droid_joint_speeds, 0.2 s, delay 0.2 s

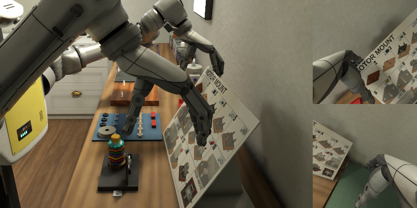R joints 79 78 -30 92 -99 100 -150, 588 -342 303, 0 0 -100, 100 0 0, 104, tips 9 -10 133, 25 112 135, 7 113 135, -11 113 131. L joints 89 57 -52 112 72 -98 70, 656 153 246, 0 0 -100, -100 0 0, 104, tips 9 10 133, 25 -111 135, 6 -113 135, -11 -113 131. Torso joints 537. Base. Camera 626 -769 536, -11 91 -40, 99 13 2

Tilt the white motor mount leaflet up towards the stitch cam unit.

[0.00, 0.00, 0.00, 0.00, 0.00, 0.00, 0.00, 0.00, 0.000, 0.000, 0.000, 0.000, 0.000, 0.000, 0.000, 0.000, 0.000, 0.000, 0.000, 0.000, 0.00, 0.00, 0.00, 0.00, 0.00, 0.00, 0.00, 0.00, 0.000, 0.000, 0.000, 0.000, 0.000, 0.000, 0.000, 0.000, 0.000, 0.000, 0.000, 0.000, 0.000, -0.024, -0.004, 0.00]
